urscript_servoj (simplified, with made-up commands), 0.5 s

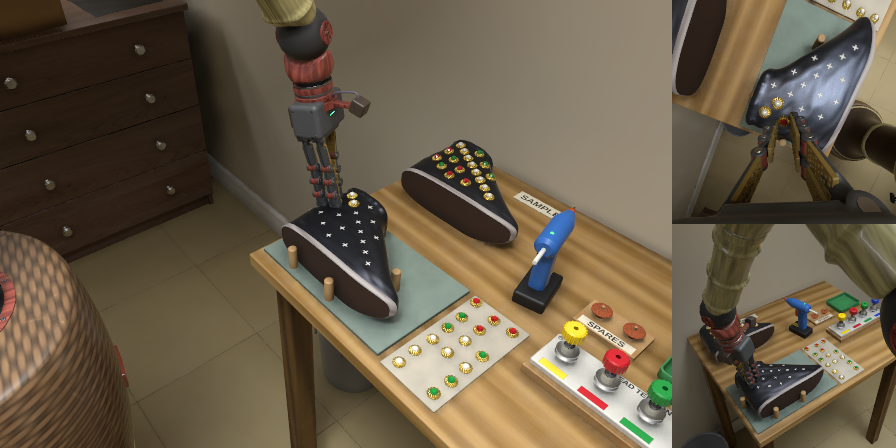R joints -19 39 9 100 -20 33 -89, 614 143 106, 7 -17 -98, -82 -57 4, 19. Torso joints 265. Camera 226 -577 694, 38 68 -63, 88 -48 0
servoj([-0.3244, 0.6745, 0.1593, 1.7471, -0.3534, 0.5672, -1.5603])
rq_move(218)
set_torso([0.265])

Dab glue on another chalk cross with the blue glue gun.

servoj([-0.3247, 0.6745, 0.1605, 1.7478, -0.3560, 0.5645, -1.5575])
rq_move(189)
